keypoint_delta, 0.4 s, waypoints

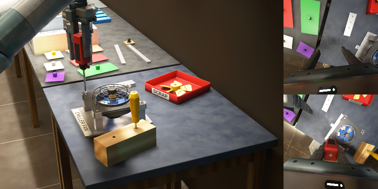R -229 539 1528, -1 100 0, 73 0 -68, 42. L -269 649 1750, 0 100 -1, 74 -1 -68, 92. Base. Camera 777, -1 42 91, 100 3 0

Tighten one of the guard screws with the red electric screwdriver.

R500507499507500494492500508 L500500500 B500500500
